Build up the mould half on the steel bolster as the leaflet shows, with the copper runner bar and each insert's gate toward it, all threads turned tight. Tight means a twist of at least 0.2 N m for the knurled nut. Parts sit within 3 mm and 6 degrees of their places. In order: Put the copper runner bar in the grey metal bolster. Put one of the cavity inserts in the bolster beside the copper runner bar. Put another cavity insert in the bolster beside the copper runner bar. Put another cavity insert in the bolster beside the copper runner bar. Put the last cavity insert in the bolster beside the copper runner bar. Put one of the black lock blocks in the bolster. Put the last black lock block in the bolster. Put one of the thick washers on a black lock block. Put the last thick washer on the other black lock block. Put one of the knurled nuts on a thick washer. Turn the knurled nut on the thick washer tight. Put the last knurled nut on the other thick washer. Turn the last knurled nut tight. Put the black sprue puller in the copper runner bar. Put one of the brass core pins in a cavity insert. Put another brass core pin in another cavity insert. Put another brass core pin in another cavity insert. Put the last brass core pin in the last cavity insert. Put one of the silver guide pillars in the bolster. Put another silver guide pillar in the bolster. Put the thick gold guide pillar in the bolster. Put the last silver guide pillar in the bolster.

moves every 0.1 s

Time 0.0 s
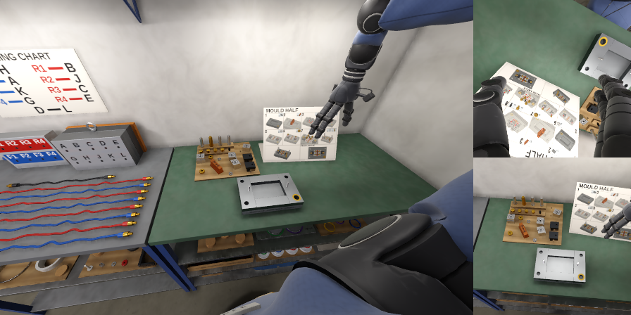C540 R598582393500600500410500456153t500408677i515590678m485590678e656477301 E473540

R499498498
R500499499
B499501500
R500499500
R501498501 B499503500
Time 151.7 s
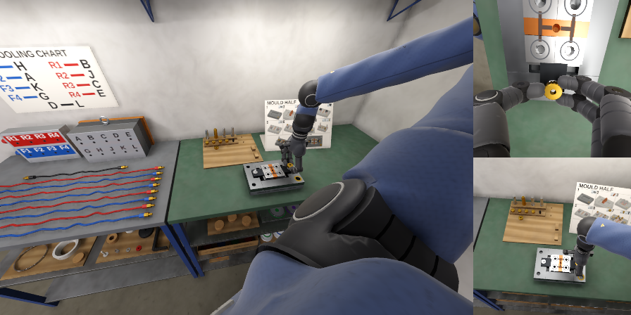C541 R567637391500600500493500600017t500478659i515518660m485517660e644494339 E456540

R500499499500523499500t500498500i500503500m500503500
Rt500497499i500503499m500503499
Rm500503499
Ri500502500
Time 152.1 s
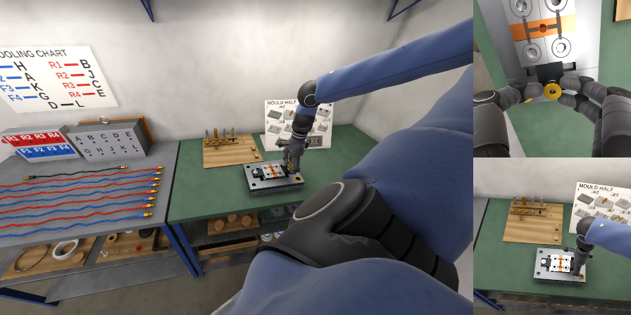C541 R567637391501600500505500600023t500475658i515521659m485520659e644495339 E456540

R499498498500492500500t500501500m500502500
R499498498500474500500
R500499498500459501500t500501501
R501499499500453501500m500501501
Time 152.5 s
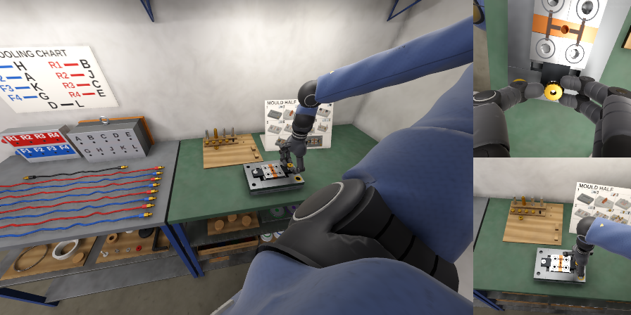C541 R567637391500600500464500593023t500476658i515522660m485521659e644494339 E456540

R501498499500453500500i500501500
R501498499500453500500
R500498499500452500500
R500498499500452500500
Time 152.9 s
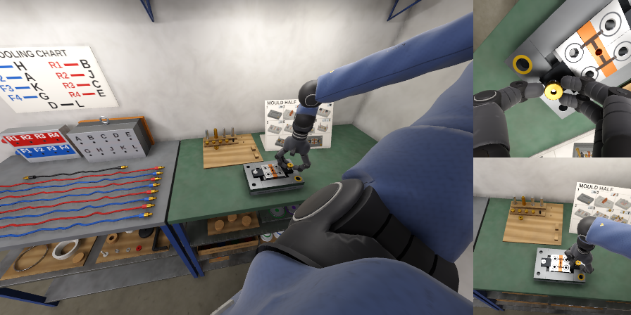C541 R567637391500600500412500548024t500476659i515522660m485522660e643492339 E456540

R500498499500452500500
R500499499500452500500
R500499499500452500500
R499499499500451500500e495494502
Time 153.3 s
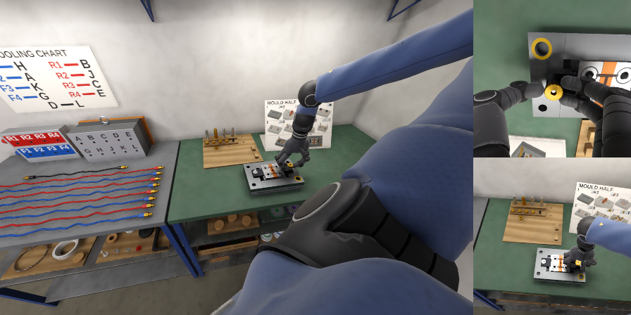C541 R567637391501600500402501479024t500476659i515522660m485522660e641490339 E456540

R499498500500451501500
R499498499500451500500
R500498499500451500500
R500499499500450500500
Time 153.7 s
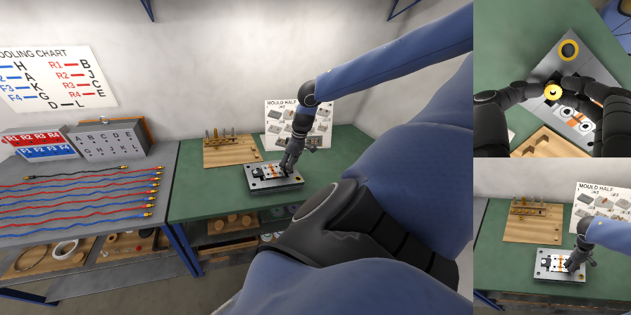C541 R567637391501600499441500419024t500476659i515522660m485522660e639487340 E456540

R500499499500450500500
R499498499500450500500
R498498499500451501500
R499498499500451501500e494494501
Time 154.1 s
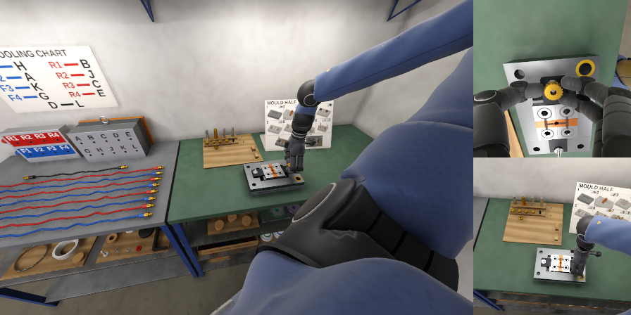C541 R567637391500600499510499401024t500476659i515522660m485522660e637485340 E456540

R500499498500451500500
R499498498500450500500
R499498498500450500500
R500499498500450500500
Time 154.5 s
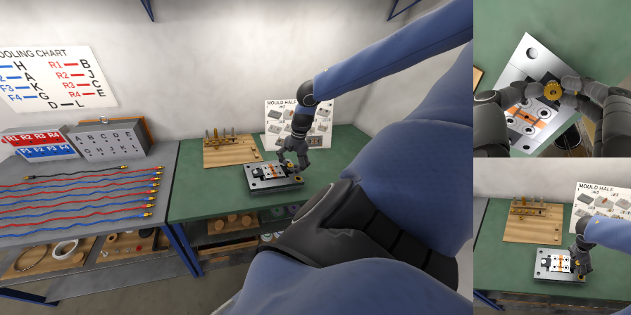C541 R567637391501600499575499434024t500476659i515522660m485522660e634481341 E456540

R500499498500451501500
R500498498500451501500
R500498498500450500500
R500498498500450500500e493494502
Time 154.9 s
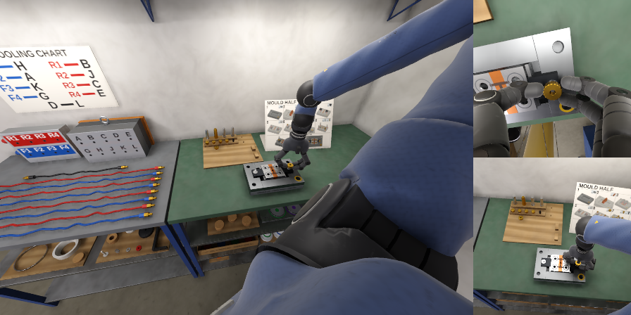C541 R567637391501600500600499491024t500476659i515522660m485522660e632479341 E456540

R500499498500451500500
R500498498500451501500t500501500i500495500m500495500
R500498498500450501500
R500499498500451501500m500495500
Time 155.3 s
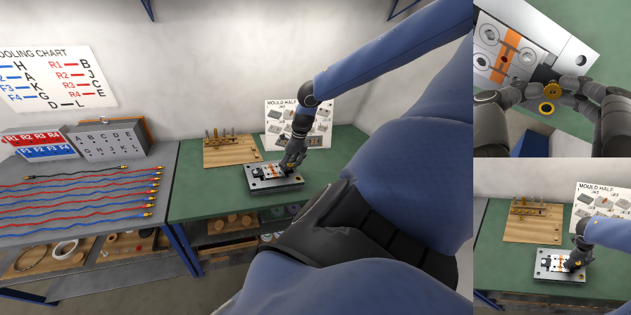C541 R567637391501600500580499560021t500476659i515520660m485519660e630476341 E456540

R500499498500465500500i500495500m500495500
R500498498500485500500t500504498i500497499m500497499
Rt500511494i500492496m500493496
Rt500517490i500487492m500488492
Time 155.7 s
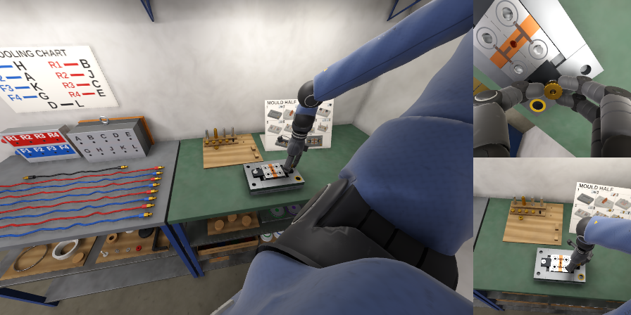C541 R567637390501600500557500582016t500479658i515518660m485516660e629475340 E456540

Rt500517490i500486492
R500498499501514500500t500517491i500485493m500486493
R500497500501534500500m500487494
R500497500500547500500e504506502
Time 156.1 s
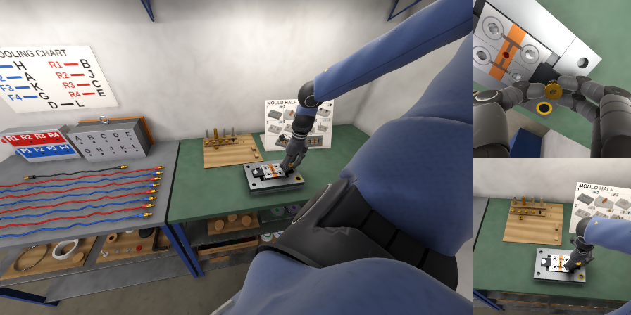C541 R567637391501600501580499560014t500480658i515517660m485515659e630476340 E456540

R499498500500550500500
R499498500500550500500
R500498500500550500500
R500498500500550500500
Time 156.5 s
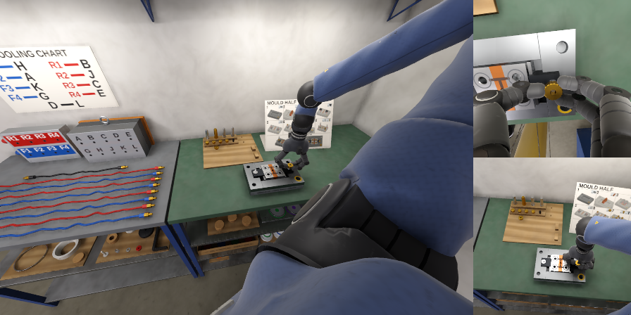C541 R567637391501600500600499490014t500480658i515517660m485515659e632479341 E456540

R501498500500550499500
R501498500500550500500
R501498500500550500500
R501498499500550500500
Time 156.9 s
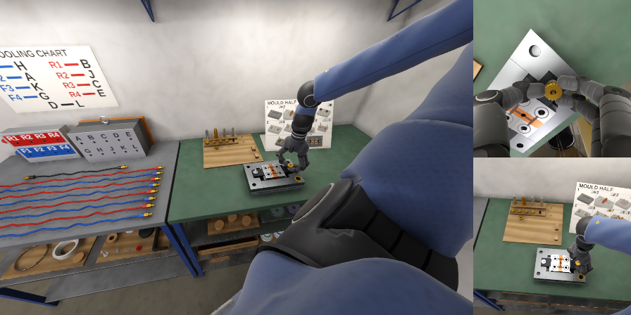C541 R567637391501600500568499427014t500480658i515517660m485515659e635482341 E456540

R501498499500550500500
R501498499500550500500
R501498499500550499500e503505501
R502498499500551499500
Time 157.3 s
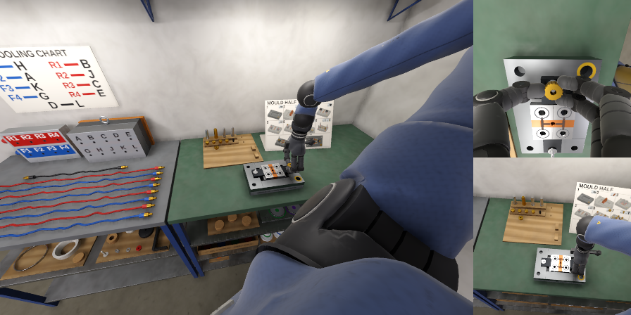C541 R567637391501600500501500400014t500480658i515517660m485515659e637484340 E456540

R501498498500550500500
R502498498500550500500
R502498498500550500500
R501498498500550500500
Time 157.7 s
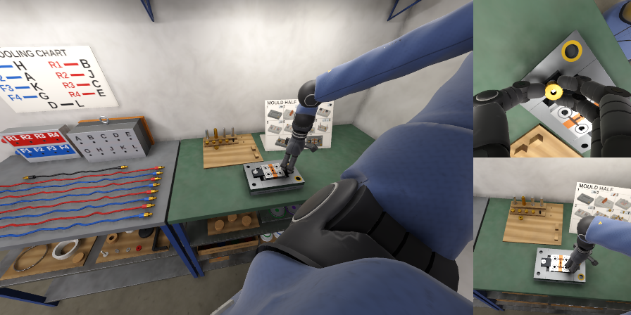C541 R567637391500600500434500425014t500480658i515517660m485516659e639487339 E456540

R501498497500550500500
R501498497500550499500
R501498497500550499500
R500498497501549500500
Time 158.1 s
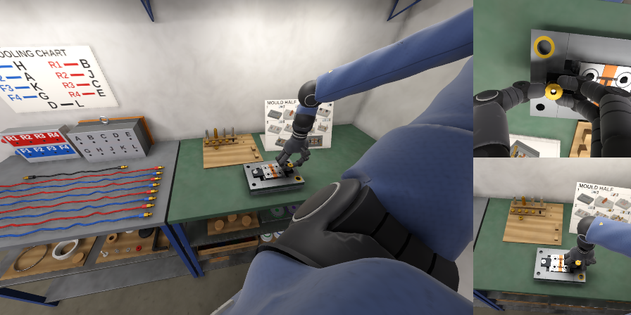C541 R567637391500600500401500489014t500480658i515517660m485516659e641489339 E456540

R500498497501547500500
R500498497500547500500
R500498497500548500500
R499498497500548500500
